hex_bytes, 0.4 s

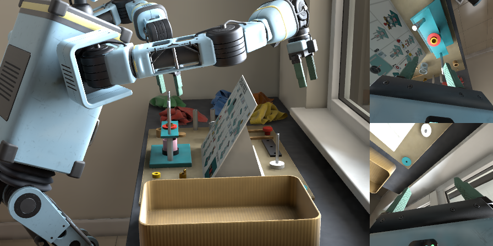R 361 341 1601, 23 97 -12, 46 0 89, 110. L -58 404 1778, 14 97 17, -77 0 64, 64. Base. Camera 654, -1 28 96, 100 3 0

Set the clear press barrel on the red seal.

8008008008008008000004C47D59768937E5AD06AA800800800
